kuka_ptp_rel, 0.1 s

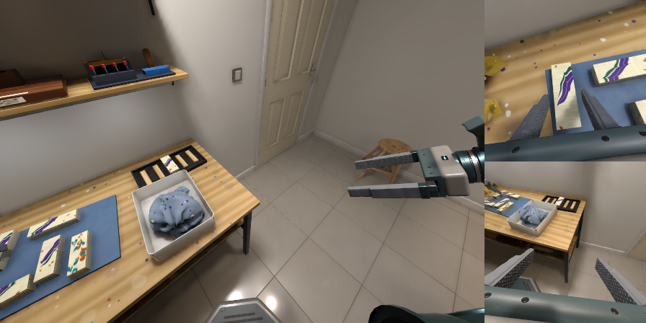R joints -1 57 44 139 -72 91 0, 393 -344 349, 47 63 -62, 74 -67 -12, 128. L joints 59 100 -98 83 -80 19 4, 406 853 62, 51 22 -83, 39 -92 0, 66. Torso joints 744. Base. Camera 134 -7 675, 73 -7 -68, -10 -100 0

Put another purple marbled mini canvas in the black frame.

L: PTP_REL {A1 -0.09, A2 -0.86, A3 -0.44, A4 -0.99, A5 1.02, A6 -0.46, A7 -0.82}
